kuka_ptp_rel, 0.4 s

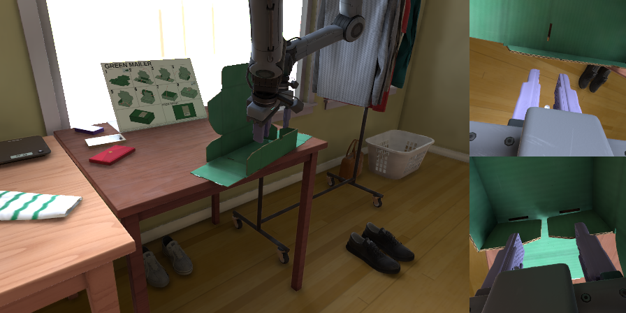R joints 1 30 -58 101 -47 -69 18, 196 -106 84, 1 -1 -100, 100 -3 1, 63. L joints -35 56 -47 120 2 -34 65, 107 179 132, 23 -35 -91, -5 -94 34, 21. Torso joints 723. Base. Camera -309 948 429, 51 -77 -39, -83 -55 1

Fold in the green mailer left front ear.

R: GRIP(64.6)
L: PTP_REL {A1 4.23, A2 -6.67, A3 -0.75, A4 -15.62, A5 -2.65, A6 9.00, A7 -1.56}
L: GRIP(0.0)
